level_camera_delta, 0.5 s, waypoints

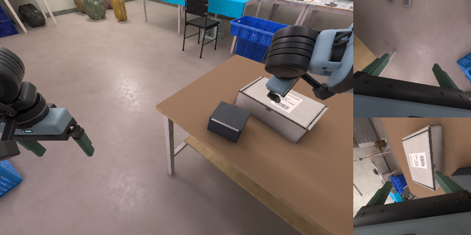R 331 268 391, 59 64 49, -50 77 -40, 110. L -269 333 203, 0 100 0, -100 0 0, 110. Base. Head 0 47. Camera 495, 0 73 68, 100 0 0

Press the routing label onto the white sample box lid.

done
